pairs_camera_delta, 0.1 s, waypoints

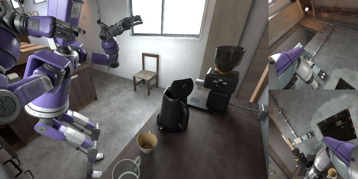R -216 -208 472, 71 4 71, 68 21 -70, 72, tips 15 -12 123, 15 106 124, 6 44 74, -10 40 66. L -20 -343 669, 47 45 -76, -77 62 -11, 96, tips 15 12 123, 21 -106 124, 4 -106 125, -13 -107 122. Camera 592, -7 -86 -51

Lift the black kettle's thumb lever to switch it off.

R: position x=+81 y=+28 z=-18 rotation rx=-1.5 ry=-0.6 rz=+3.1 grip=-1 thumb thumb_x=+0 thumb_y=+0 thumb_z=+0 index index_x=+0 index_y=+0 index_z=+0 middle middle_x=+0 middle_y=+0 middle_z=+0 ring ring_x=+0 ring_y=+0 ring_z=+0 | L: position x=+1 y=+0 z=+0
